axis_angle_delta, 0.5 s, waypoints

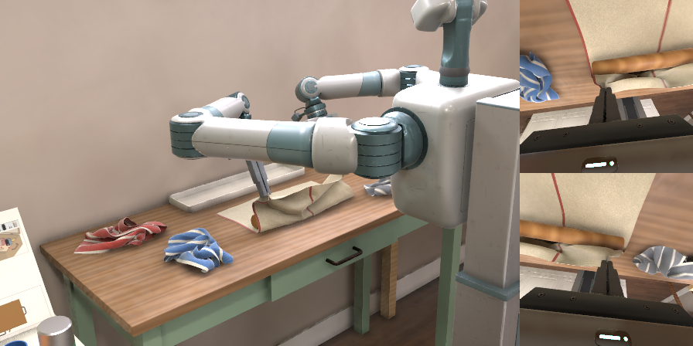R 534 -126 971, -47 0 -88, -1 -100 0, 2. L 536 161 972, -47 1 -88, -1 -100 0, 2. Base. Camera -717 1181 1622, 73 -59 -34, -64 -77 -4

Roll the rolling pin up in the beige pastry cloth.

right position: 3.4 -0.1 -4.1; rotation: 0.03 1.00 0.00 5.3; gripper: 0.4
left position: 3.4 0.0 -4.1; rotation: 0.05 1.00 0.00 5.4; gripper: 0.4
base: 0.0 0.0 0.0
